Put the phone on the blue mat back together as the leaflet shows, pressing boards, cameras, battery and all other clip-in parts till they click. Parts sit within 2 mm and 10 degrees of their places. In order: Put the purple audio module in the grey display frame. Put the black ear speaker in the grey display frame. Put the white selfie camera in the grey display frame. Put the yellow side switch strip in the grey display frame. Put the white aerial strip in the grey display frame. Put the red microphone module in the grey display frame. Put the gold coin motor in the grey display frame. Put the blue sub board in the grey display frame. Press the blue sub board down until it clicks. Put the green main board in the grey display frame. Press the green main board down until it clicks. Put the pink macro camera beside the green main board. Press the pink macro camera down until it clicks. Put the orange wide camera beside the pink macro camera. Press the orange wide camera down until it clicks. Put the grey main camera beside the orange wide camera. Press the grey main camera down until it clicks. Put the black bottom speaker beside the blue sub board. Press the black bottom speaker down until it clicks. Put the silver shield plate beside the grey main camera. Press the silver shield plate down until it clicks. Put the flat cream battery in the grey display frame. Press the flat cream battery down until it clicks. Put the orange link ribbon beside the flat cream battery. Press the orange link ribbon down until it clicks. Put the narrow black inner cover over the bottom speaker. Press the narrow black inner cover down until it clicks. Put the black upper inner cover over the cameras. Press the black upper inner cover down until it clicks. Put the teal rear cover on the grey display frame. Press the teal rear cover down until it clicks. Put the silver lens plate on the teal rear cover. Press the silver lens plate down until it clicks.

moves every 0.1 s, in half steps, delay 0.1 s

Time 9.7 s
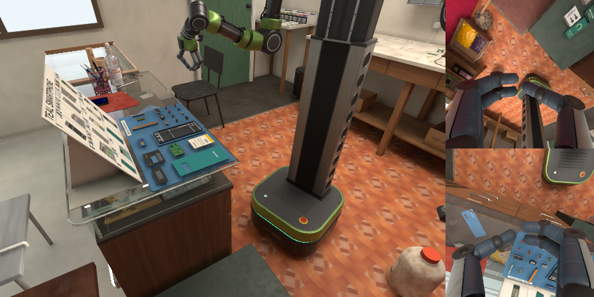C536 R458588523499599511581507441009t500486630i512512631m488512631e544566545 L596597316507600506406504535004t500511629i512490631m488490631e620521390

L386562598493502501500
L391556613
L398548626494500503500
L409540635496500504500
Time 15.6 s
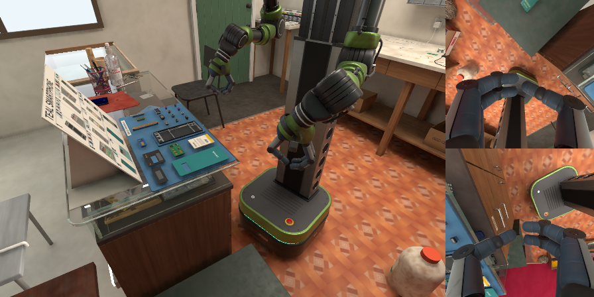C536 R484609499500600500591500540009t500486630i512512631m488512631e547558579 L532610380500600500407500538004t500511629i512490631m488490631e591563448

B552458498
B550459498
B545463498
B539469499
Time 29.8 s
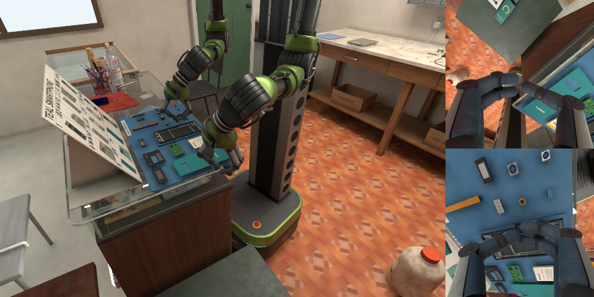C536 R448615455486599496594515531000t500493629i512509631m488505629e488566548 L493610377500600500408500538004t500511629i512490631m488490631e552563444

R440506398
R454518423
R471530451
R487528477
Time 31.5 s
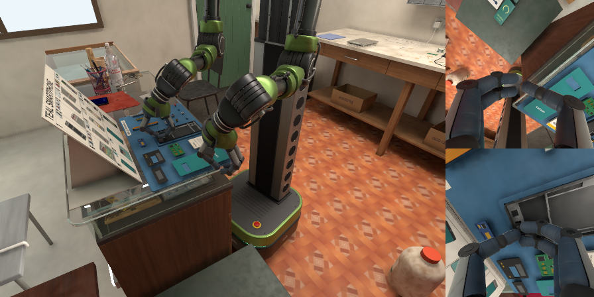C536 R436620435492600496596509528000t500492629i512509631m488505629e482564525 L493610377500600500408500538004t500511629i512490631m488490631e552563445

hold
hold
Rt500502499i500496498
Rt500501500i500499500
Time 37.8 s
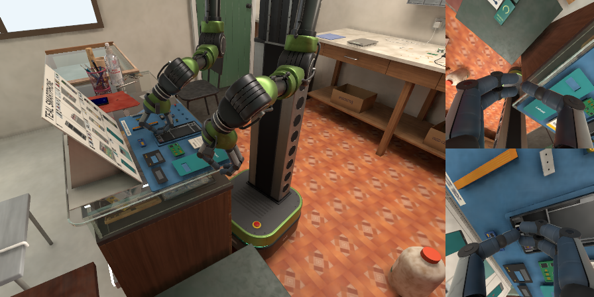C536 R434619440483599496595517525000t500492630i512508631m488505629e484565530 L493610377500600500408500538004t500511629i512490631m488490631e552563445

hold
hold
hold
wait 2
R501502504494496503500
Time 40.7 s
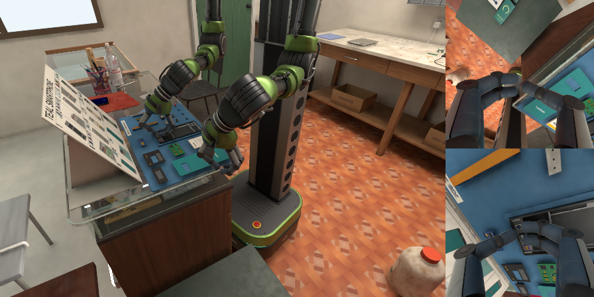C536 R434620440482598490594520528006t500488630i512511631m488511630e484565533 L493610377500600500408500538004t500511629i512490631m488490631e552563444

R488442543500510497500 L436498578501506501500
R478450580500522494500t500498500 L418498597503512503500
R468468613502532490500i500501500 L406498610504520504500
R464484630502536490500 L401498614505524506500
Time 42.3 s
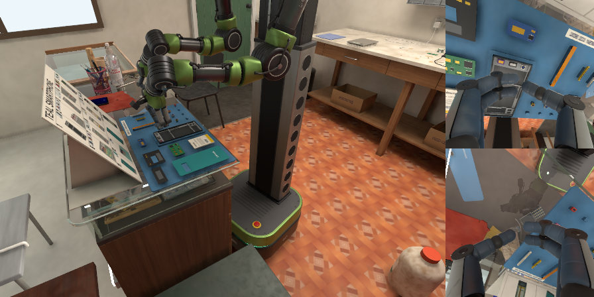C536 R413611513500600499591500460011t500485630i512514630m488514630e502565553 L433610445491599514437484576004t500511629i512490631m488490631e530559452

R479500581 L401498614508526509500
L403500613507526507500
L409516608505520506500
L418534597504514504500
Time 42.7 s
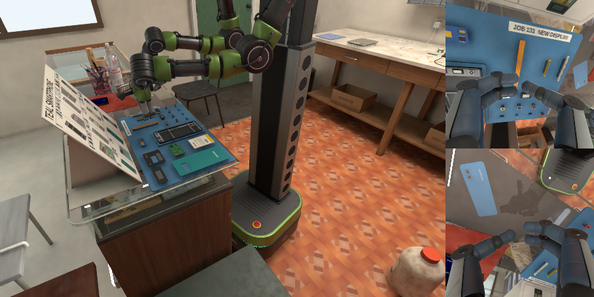C536 R410611523500600500590500457011t500485630i512514630m488514630e504564552 L419610460490598518448480583004t500511629i512490631m488490631e520555454

L443554568
L470562538
L492550512500500503500
L503530503
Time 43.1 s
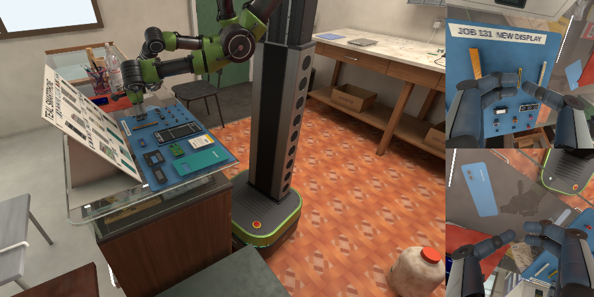C536 R410612523500600500591500458011t500485630i512514630m488514630e504564552 L409619471490598520452478585004t500511629i512490631m488490631e506546456

hold
hold
hold
hold
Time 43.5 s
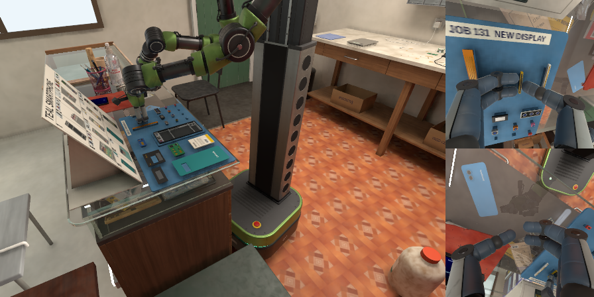C536 R410611523500600500591500458011t500485630i512514630m488514630e504564552 L409621471489597519452478585004t500511629i512490631m488490631e506546456

hold
hold
R504496499 L503498497
R506496497
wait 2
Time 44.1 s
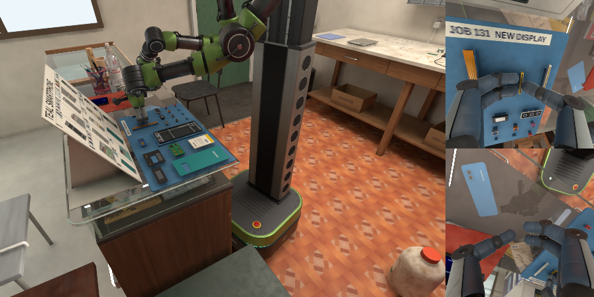C536 R410611523500600500591500458011t500485630i512514630m488514630e504564552 L409621471489597519452478585004t500511629i512490631m488490631e506546456

hold
hold
hold
hold
L504498502
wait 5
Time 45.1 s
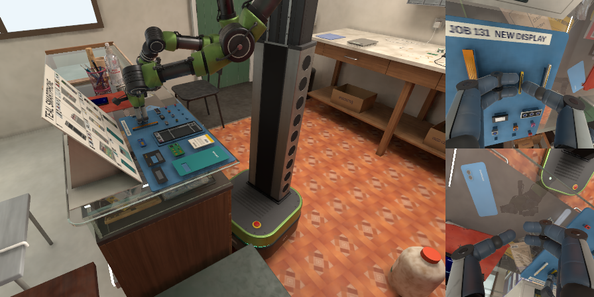C536 R411611523500600500591500458011t500485630i512514630m488514630e505564552 L409621471489597519452478585004t500511629i512490631m488490631e507546456

hold
Lt500495500i500505500m500505500
hold
Lt500495500i500505500m500505500
Lt500499499i500501499m500501499
Lt500499498i500501498m500501498
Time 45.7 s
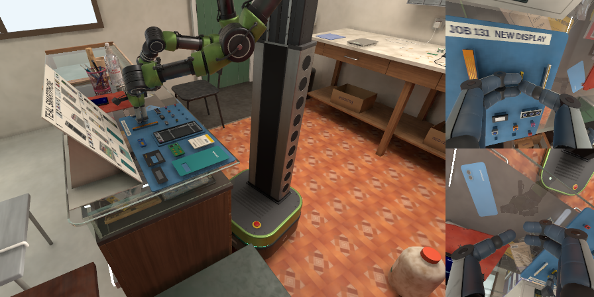C536 R411611523500600500591500458011t500485630i512514630m488514630e505564552 L409621471489597519452478585000t500507629i512494631m488494631e507546456

Lt500497498i500503498m500503498
L506488500
L507472499i500502500m500502500
L525462488501500501500
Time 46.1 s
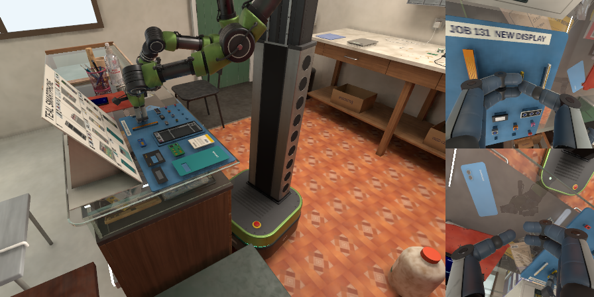C536 R410611523500600500591500458011t500485630i512514630m488514630e505564552 L410620471489597519452478585000t500507629i512495630m488495630e507547456

L554462473504500502500
L585474457507500505500
L606484447510500505500
L616492440510500505500
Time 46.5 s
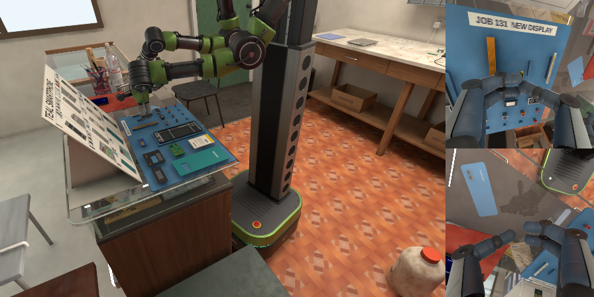C536 R410611523500600500591500458011t500485630i512514630m488514630e505564552 L419615466487597522452474584000t500507629i512495630m488495630e520555455

L620498439510500505500
L619502440508500503500
L616506440507500505500
L599514451506500503500
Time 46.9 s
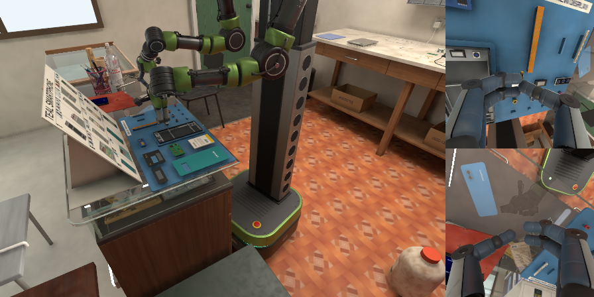C536 R411611523500600500591500458011t500485630i512514630m488514630e504564552 L438615456484595527453469582000t500507629i512495630m488495630e536562455

L571528465
L542532481
hold
L507512496
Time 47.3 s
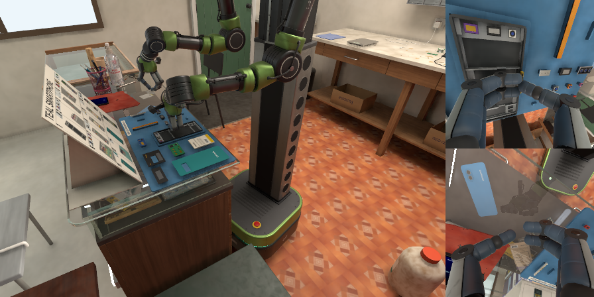C536 R411611523500600500591500458011t500485630i512514630m488514630e504564552 L447619452484594528453467582000t500507629i512495630m488495630e543563455

L503504500
hold
hold
hold
hold
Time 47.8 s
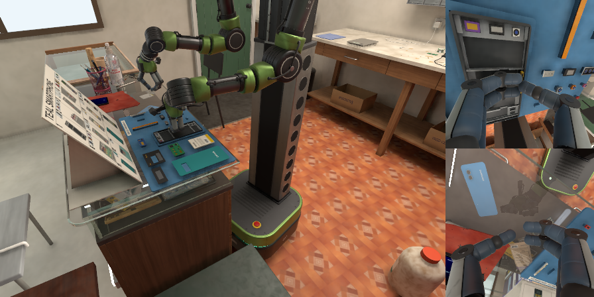C536 R411611523500600500591500458011t500485630i512514630m488514630e504564552 L447620452484595528453468582000t500507629i512495630m488495630e543563455

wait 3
L501502499
L501504499500498500500
hold
L500502500
hold
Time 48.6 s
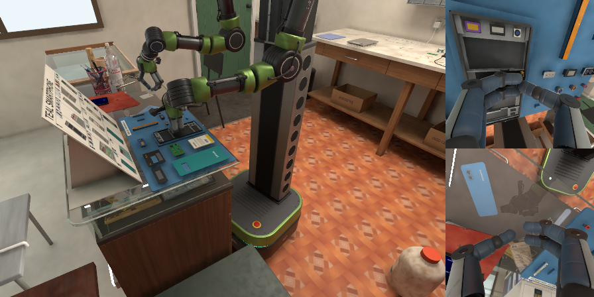C536 R411611523500600500591500458011t500485630i512514630m488514630e504564552 L447620452484595528452468582000t500507629i512495630m488495630e543563455

hold
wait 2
Lt500499500i500501500m500501500
Lt500501500i500499500m500499500
Lt500502500i500498500m500498500
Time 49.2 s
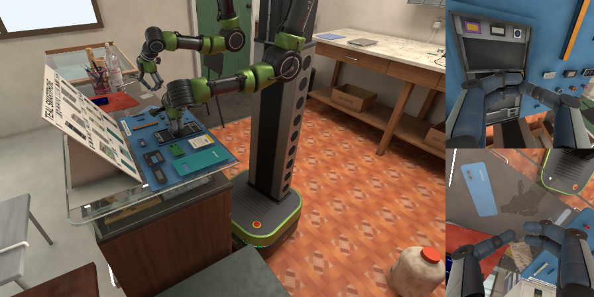C536 R411611523500600500591500458011t500485630i512514630m488514630e504564552 L446621452484595528452468582000t500507630i512495631m488495631e543563455

Lt500504500i500496500m500496500
Li500496500m500496500
hold
hold
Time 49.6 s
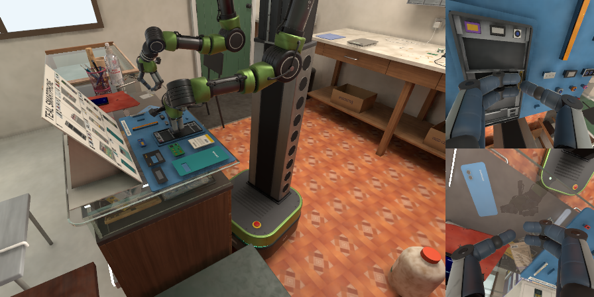C536 R411611523500600500591500458011t500485630i512514630m488514630e504564552 L446621452484595528452468582002t500510630i512491631m488491631e543563455

hold
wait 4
L491482508
L476466519t500501500i500499500m500499500
L444464540497500500500
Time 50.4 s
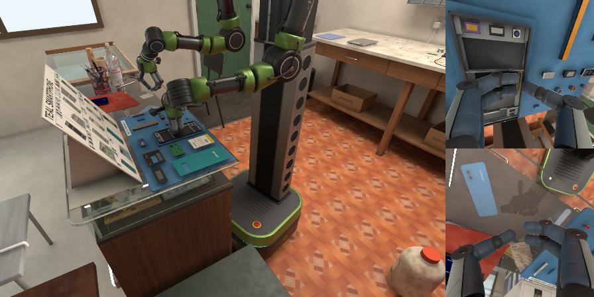C536 R411611523500600500591500458011t500485630i512514630m488514630e504564552 L446620452484595528452468582004t500511630i512490631m488490631e543563455

L417474560494500497500
L395488574493500495500
L384492584492502497500
L383496585492502497500
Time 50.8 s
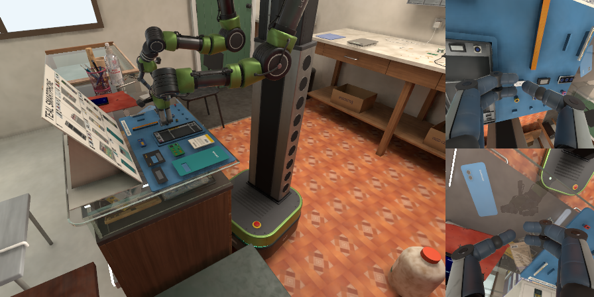C536 R411611523500600500591500458011t500485630i512514630m488514630e504564552 L431616462486596525452471583005t500512630i512489631m488489631e530560455

L383496585492502497500
L384498584492500497500
L389504580493500498500
L414520563
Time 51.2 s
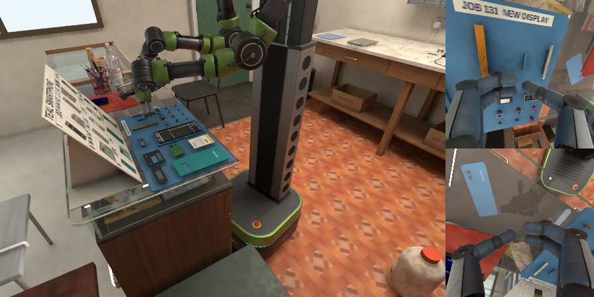C536 R411611523500600500591500458011t500485630i512514630m488514630e504564552 L412616475489597521452476584005t500512630i512489631m488489631e511550458

L443532541
L474530521
L491518508
hold
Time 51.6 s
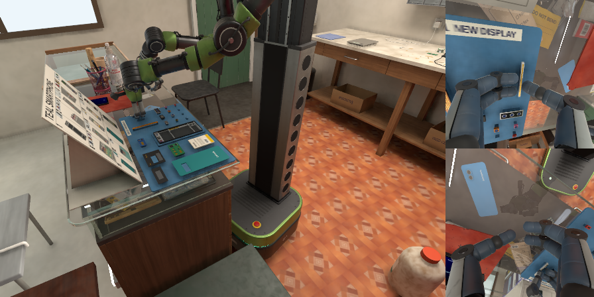C536 R410611523500600500591500458011t500485630i512514630m488514630e505564552 L404621481489597520452477585005t500512630i512489631m488489631e501542460

hold
L504500499500500500500
hold
hold
hold
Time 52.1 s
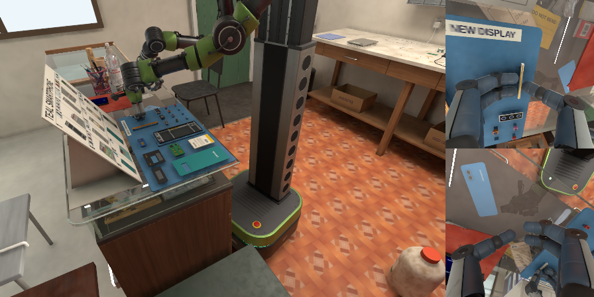C536 R411611523500600500591500458011t500485630i512514630m488514630e505564552 L404621481489597520452477585005t500512630i512489631m488489631e500542460

hold
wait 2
Lt500495500i500505500m500505500
hold
Lt500495500i500505500m500505500
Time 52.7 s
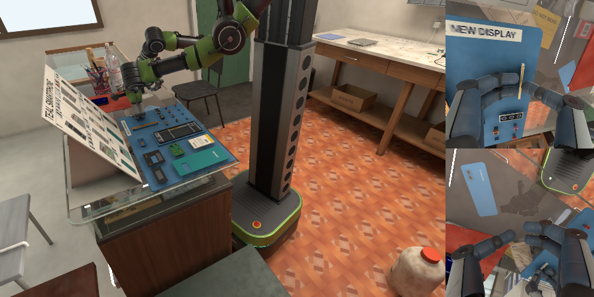C536 R411611523500600500591500458011t500485630i512514630m488514630e505564552 L404621481489597520452477585001t500510630i512491631m488491631e501542460

Lt500499499i500501499m500501499
L503498500t500498498i500501498m500501498
Lt500497498i500503498m500503498
L503488500
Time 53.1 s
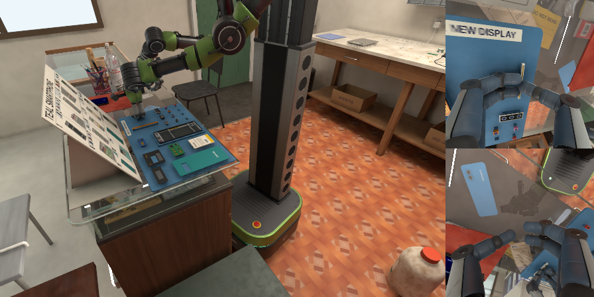C536 R411611523500600500591500458011t500485630i512514630m488514630e505564552 L404621481489597520452477585000t500507629i512494630m488494630e501542460

L506468497i500502500m500502500
L526458484
L557458462
L586470440501500501500
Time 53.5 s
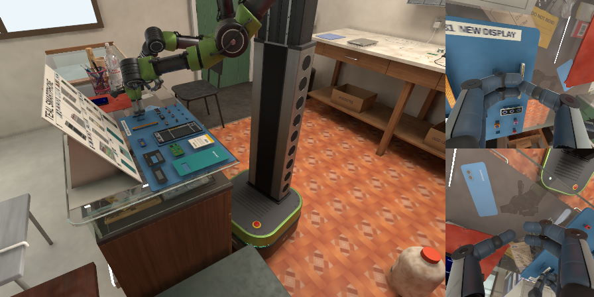C536 R410611523500600500591500458011t500485630i512514630m488514630e505564552 L407616479488597520452477585000t500507629i512495630m488495630e506546459

L607482427
L616492419504500502500
L620498418
L619500416
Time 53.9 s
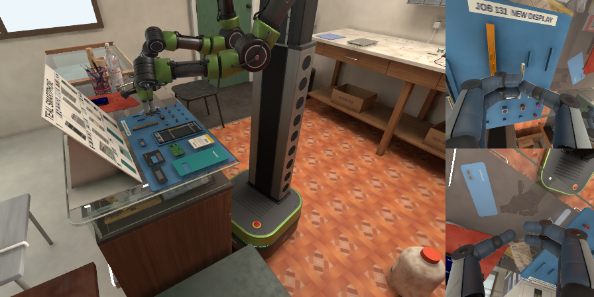C536 R411611523500600500591500458011t500485630i512514630m488514630e505564552 L423614467487597521452475584000t500507629i512495630m488495630e524557456

L618500419503500500500
L618500419503500500500
L620500418504500502500
L619500416
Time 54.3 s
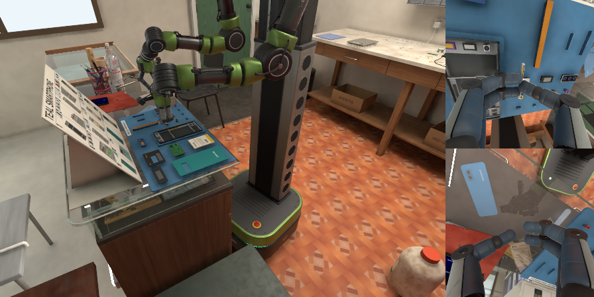C536 R411611523500600500591500458011t500485630i512514630m488514630e504564552 L441614454486596523452474584000t500507629i512495630m488495630e539562455

L617502418
L601514430
L575530448
L545534470
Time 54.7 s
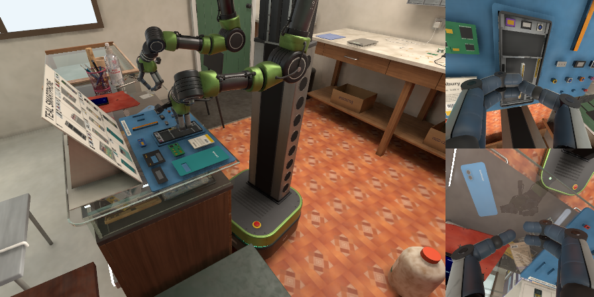C536 R411611522500600500591500458011t500485630i512514630m488514630e504564552 L458616442486596524452472583000t500507629i512495630m488495630e550565456

hold
L510512496500500500500
hold
hold
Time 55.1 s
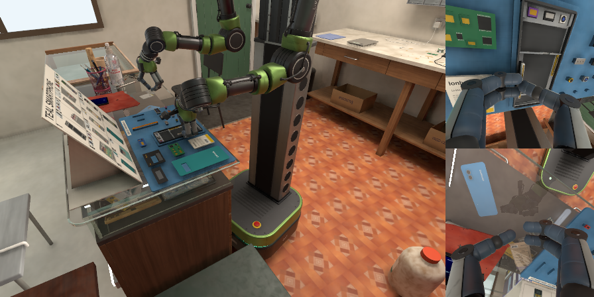C536 R411611522500600500591500458011t500485630i512514630m488514630e504564552 L460619440486596524452472583000t500507629i512495630m488495630e551565456

hold
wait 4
L500502500
L500506500
hold
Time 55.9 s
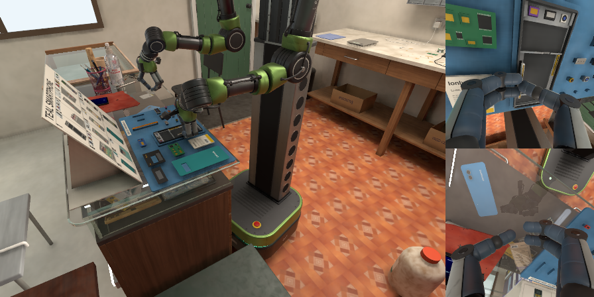C536 R411611523500600500591500458011t500485630i512514630m488514630e504564552 L460619440486596524452472583000t500507629i512495630m488495630e551565456

hold
hold
L503500500
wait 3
Li500501500m500501500
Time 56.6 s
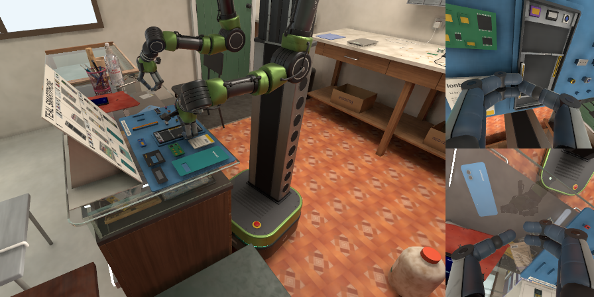C536 R411611523500600500591500458011t500485630i512514630m488514630e504564552 L460620440486596524452472583000t500507629i512495630m488495630e551565456

Lt500499499
Lt500501500i500499500m500499500
Lt500503500i500498500m500498500
Lt500504500i500496500m500496500
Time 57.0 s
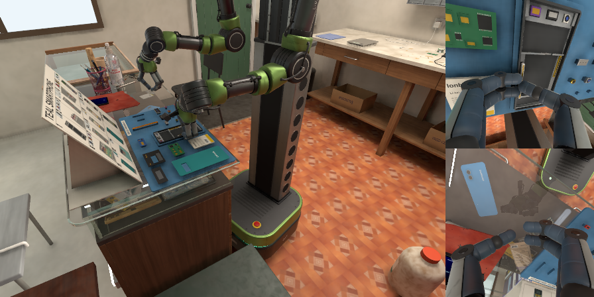C536 R411611523500600500591500458011t500485630i512514630m488514630e504564552 L460620440486596524452472583000t500507629i512494630m488494630e551565456

hold
hold
hold
Li500499500m500499500
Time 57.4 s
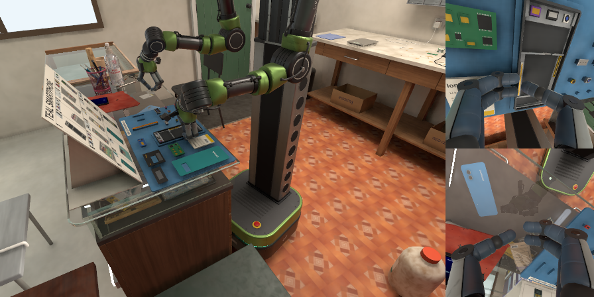C536 R411611523500600500591500458011t500485630i512514630m488514630e504564552 L460620440486596524452472583003t500511629i512490630m488491630e551565456

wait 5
L498480515
L491464535499498499500t500504500i500496500m500496500
L480464573499494496500
R501500501 L468474605499488490500
L461488630499484487500
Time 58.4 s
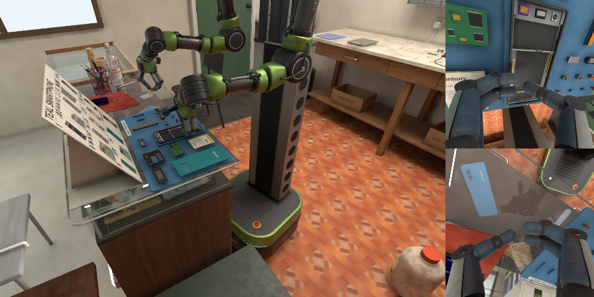C536 R411611522500600500591500458011t500485630i512514630m488514630e504564552 L458616446487596523450474583010t500514629i512487630m488487630e552565458

L458494641499482487500
L458498644499480487500
L459498645499480487500
L459498645499480487500
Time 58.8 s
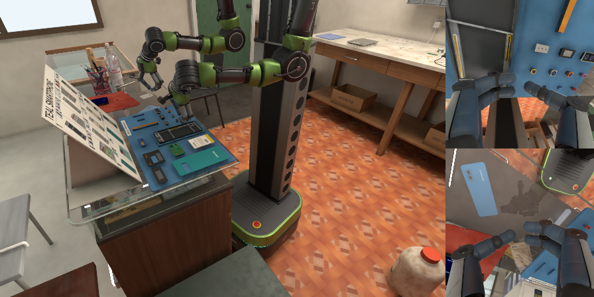C536 R411611523500600500591500458011t500485630i512514630m488514630e504564552 L452615465492597521442478578011t500515629i512487630m488487630e551565461

L458498647501480489500
L457500645501482489500
L461506638502484490500
L468522608
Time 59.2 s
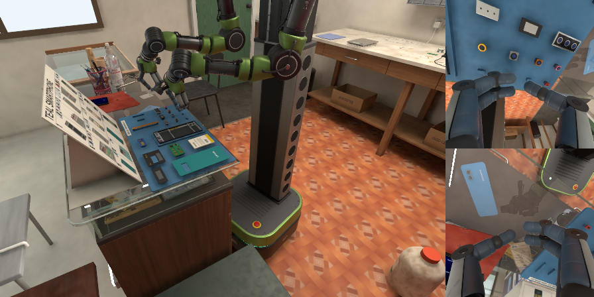C536 R411611523500600500591500458011t500485630i512514630m488514630e504564552 L446615488497598520432484572011t500515629i512487630m488487630e546564464

L481536571500494497500
L493534536
hold
L501508504
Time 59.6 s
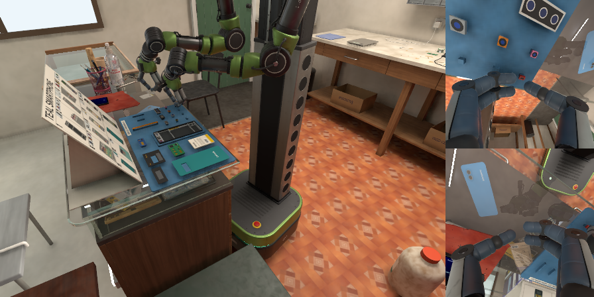C536 R410611523500600500591500458011t500485630i512514630m488514630e504564552 L441620502499598520428486568011t500515629i512487630m488487630e540563467

hold
hold
L503500500
hold
hold
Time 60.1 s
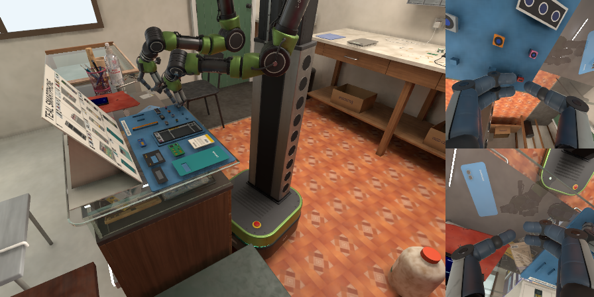C536 R410611523500600500591500458011t500485630i512514630m488514630e504564552 L441621503499598520429486568011t500515629i512487630m488487630e539563467

hold
hold
L503498500
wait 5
Lt500495500i500505500m500505500
hold
hold
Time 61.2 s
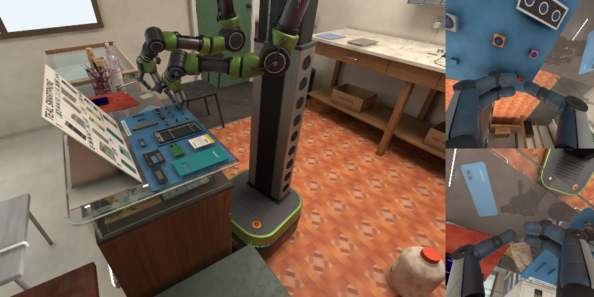C536 R410611523500600500591500458011t500485630i512514630m488514630e504564552 L441621503499598520429486568005t500512629i512490630m488490630e540563467

Lt500495500i500505500m500505500
Lt500495500i500505500m500505500
Lt500497500i500502500m500502500
Lt500498498i500502498m500500499
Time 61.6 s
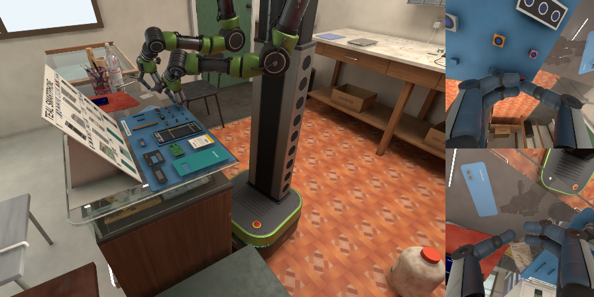C536 R410611523500600500591500458011t500485630i512514630m488514630e504564552 L441620503499598520429486568000t500509631i512492632m488494630e540563467

Lt500497497i500503497m500500499
L504490499
L507472493t500496498i500505498m500502500
L518460473
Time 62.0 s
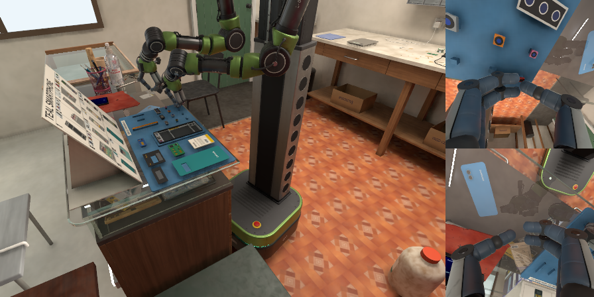C536 R410611523500600500591500458011t500485630i512514630m488514630e504564552 L441619502499598520429486568000t500509629i512491631m488494630e540563467

L538462441
L558474409
L569486388
L575494380
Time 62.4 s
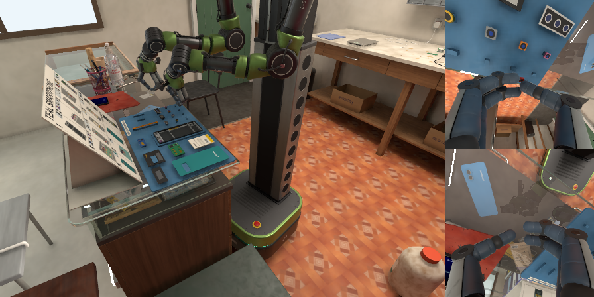C536 R410611523500600500591500458011t500485630i512514630m488514630e504564552 L448615491499598520428485568000t500509630i512491631m488496630e548565465

L575498377
L576500379
L575502380
L566514397
